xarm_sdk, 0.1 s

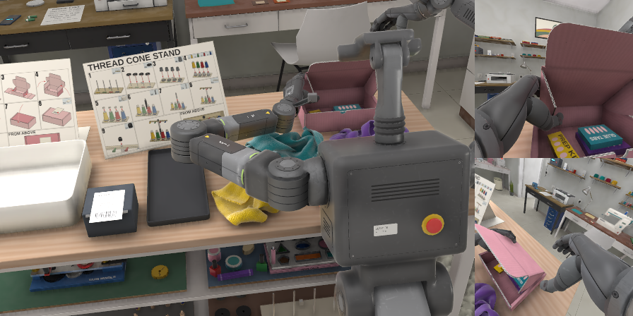R 644 -173 253, 4 39 -92, 90 39 20, 78, tips 15 0 124, 21 93 125, 4 94 125, -12 95 122, -28 96 107. L 655 35 103, 54 -71 -45, -75 -16 -64, 43, tips 15 -21 123, 21 -78 125, 4 -80 124, -12 -81 121, -27 -79 109. Base. Camera -811 390 856, 83 -5 -56, -10 -99 -5
right.set_servo_cartesian([643.6, -173.2, 253.1, 167.5, -19.3, 117.9])
right.set_gripper_position(693)
right.move_thumb(15.2, 0.3, 124.1)
right.move_index(21.2, 93.2, 125.1)
right.move_middle(3.8, 93.9, 125.2)
right.move_ring(-12.3, 94.9, 121.9)
right.move_little(-27.8, 95.5, 106.7)
left.set_servo_cartesian([655.4, 34.5, 102.8, -125.1, -38.2, -119.6])
left.set_gripper_position(380)
left.move_thumb(14.9, -20.6, 123.1)
left.move_index(21.3, -77.5, 124.9)
left.move_middle(3.9, -79.6, 124.4)
left.move_ring(-12.0, -81.2, 121.4)
left.move_little(-27.1, -78.6, 109.0)
base.move(0.0, 0.0, 0.0)

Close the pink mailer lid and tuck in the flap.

right.set_servo_cartesian([641.2, -129.0, 263.3, 167.5, -19.2, 117.7])
right.set_gripper_position(592)
right.move_thumb(15.2, 7.3, 124.6)
right.move_index(21.2, 88.7, 125.6)
right.move_middle(3.7, 90.4, 125.2)
right.move_ring(-12.3, 90.5, 121.9)
right.move_little(-27.8, 90.6, 108.7)
left.set_servo_cartesian([655.6, 34.7, 102.3, -125.0, -38.1, -119.6])
left.set_gripper_position(244)
left.move_thumb(15.1, -33.5, 121.1)
left.move_index(21.1, -71.4, 124.0)
left.move_middle(3.9, -77.8, 124.2)
left.move_ring(-11.9, -77.7, 121.6)
left.move_little(-27.1, -79.5, 108.8)
